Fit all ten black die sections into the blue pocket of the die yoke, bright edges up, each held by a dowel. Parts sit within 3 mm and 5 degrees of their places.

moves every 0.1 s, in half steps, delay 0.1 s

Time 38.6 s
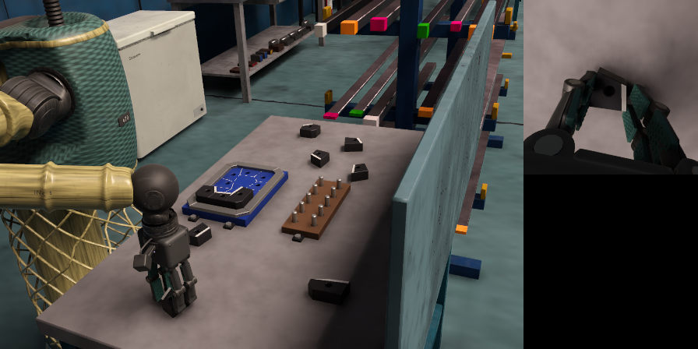C528 R445659447500600500422499562047e327580436

R502496505
R503488511
R510470528500498500500
R519446555500496500500
R530432581498494499500
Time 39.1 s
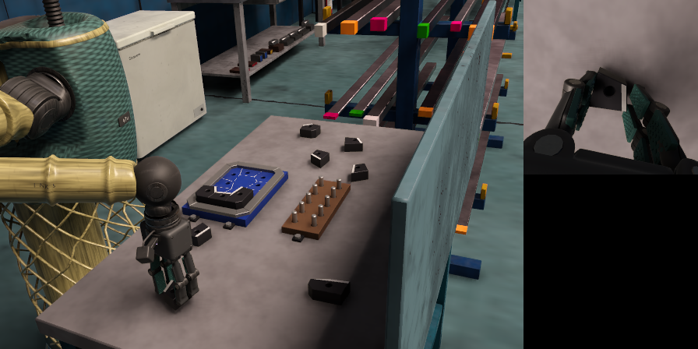C528 R447656451500600501421499561047e329578436

R539432603498494499500e556432513
R543446617500494500500
R543470621502492501500
R544486619500492500500e580438523
R542496616500492500500e584450525
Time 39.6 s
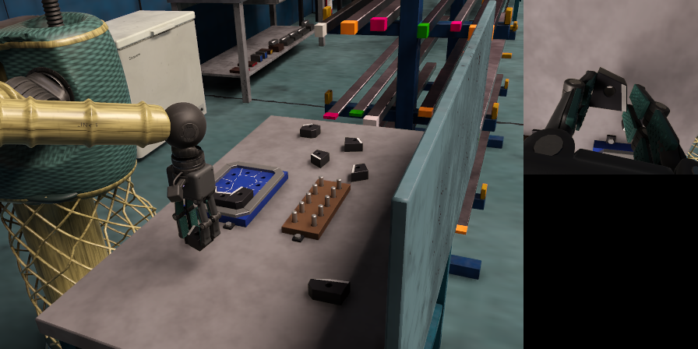C528 R458643480499600500417500556047e346557441

R541498613503492499500e587450531
R540500610503494499500e592454536
R542498616501494498500e595454542
R542496619501492498500e597458548
R543496617501492498500e600460556
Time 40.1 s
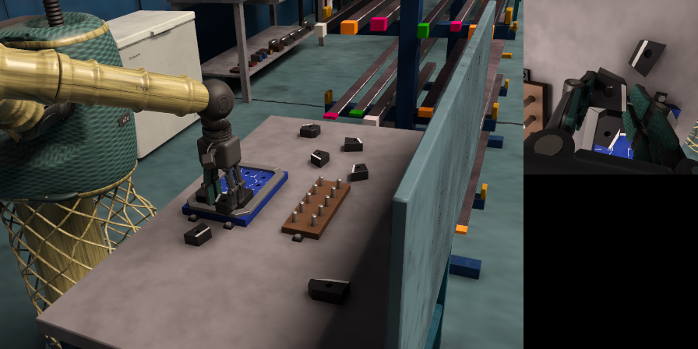C528 R469643511499600499414500550047e372543450

R542498614503492499500e598466559
R539498608503494499500e590474557
R535502594501494498500e579482552
R524506571e560492540
R515508541e536498523
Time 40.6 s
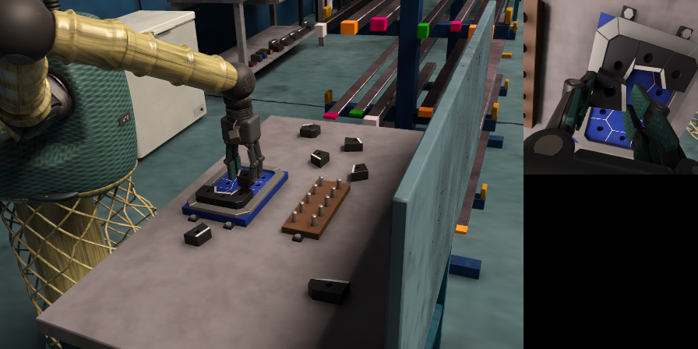C528 R479644540499600499410500544047e398534466

R507506517503498499500e515502510
R503502504
R500498500500500500500
hold
hold
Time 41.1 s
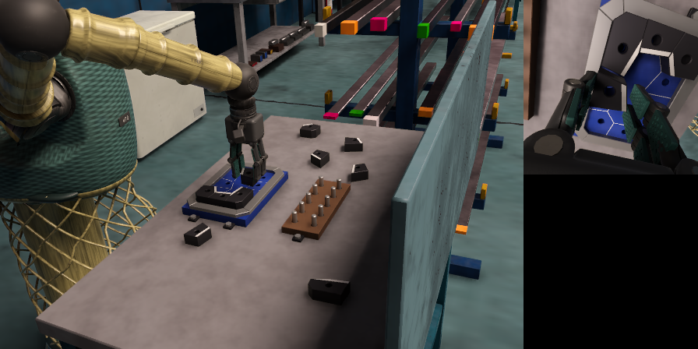C528 R481645543500600500410500544047e403534469

R502500501
R502502501
R499504502
R499506502
R500506500
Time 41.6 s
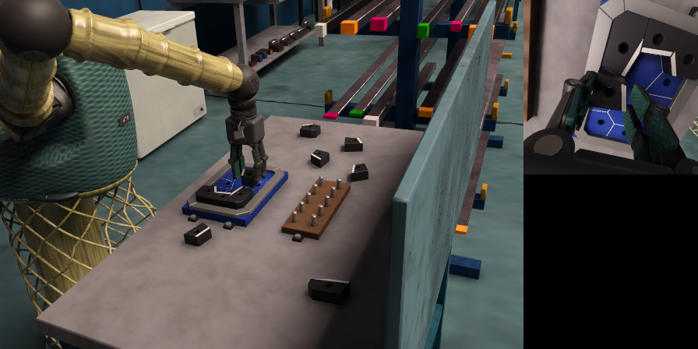C528 R481646543500600500410500544047e403534469

R500506500
R499508502
R499508502
R500508500
R500508500
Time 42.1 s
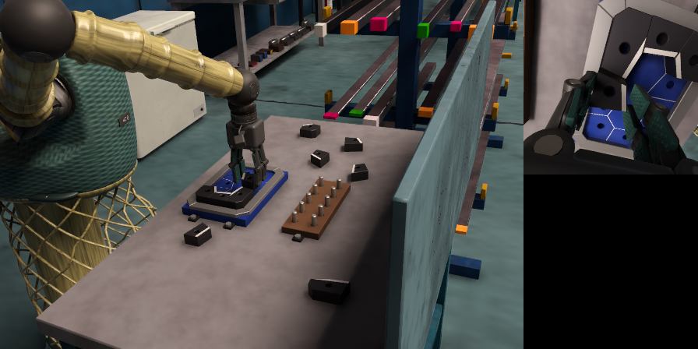C528 R481649543500600500410500544047e405535470

R499508502e505508498
R499506502
R500508500
R500508500
R499508502
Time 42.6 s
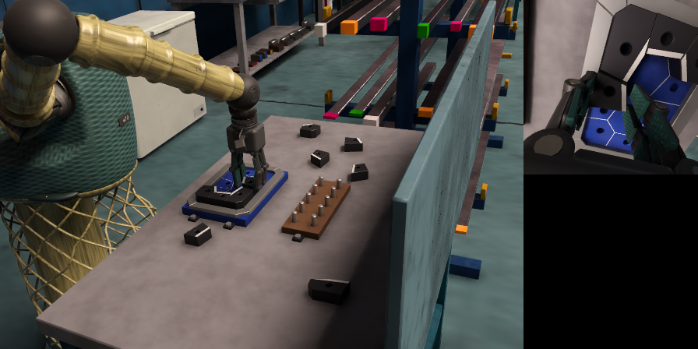C528 R481652543500600500410500544047e406536469

R499508502
R499506502
R500504500
hold
R500502500
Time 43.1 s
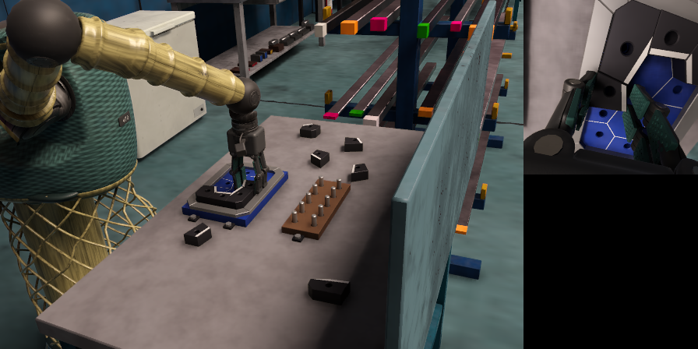C528 R481654543500600500410499544047e407537470

hold
hold
R500498500
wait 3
R499500502500500500510
R499500502500500500507
hold
hold
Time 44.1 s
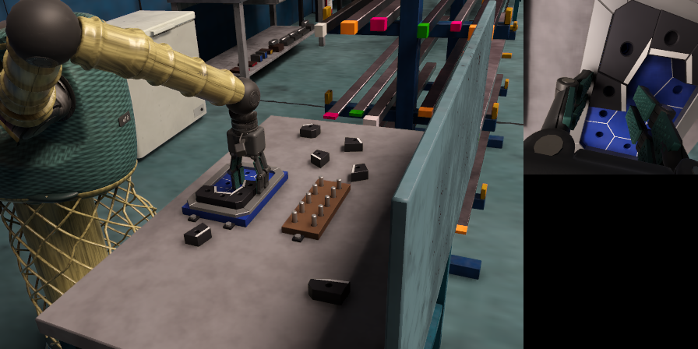C528 R481654543500600500410499544053e407537470

R500498500
R500490500
R500480500
R501466503
R507460504e492488503
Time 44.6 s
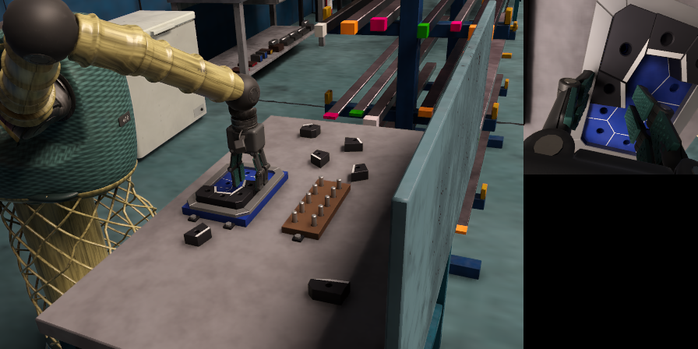C528 R481651543500600500410499544054e406536470

R525472508500496500500e509496509
R548490516500492500504e534504522
R578498527498490499500e559512537
R602500534498486499500e576518548
R613500538500484500500e583524554
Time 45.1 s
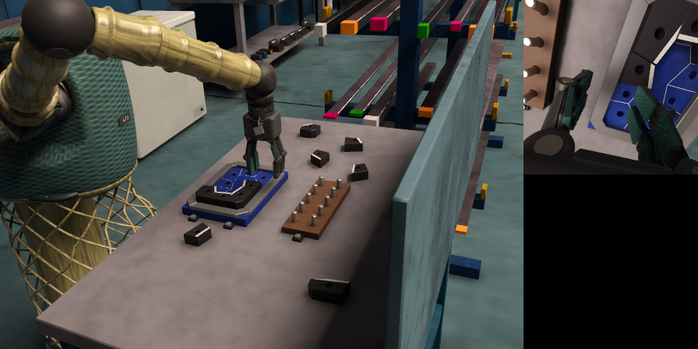C528 R494646548500600500407500538058e412535474

R615500539500484500500e582530556
R617500540501482498500e580534559
R618502538501482498500e576536562
R618502538499484497500e576538566
R617502540499484497500e573542569
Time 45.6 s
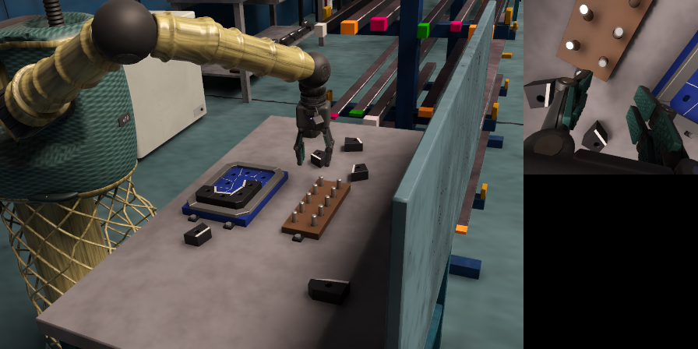C528 R527646558499600500403499522058e434544490

R611510537499484497500e570548570
R600520533499484497500e563552566
R576536523499488497500e549550552
R550546517499494497500e534544535
R524546506
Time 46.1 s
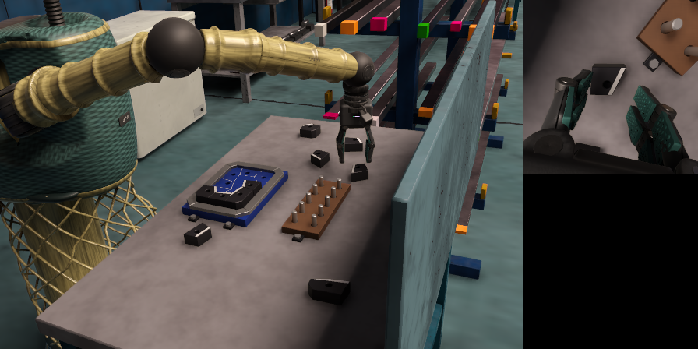C528 R553652567499600500400499509058e453557508

R507538499499498497500
R500524500
R499512502
R500504500
hold
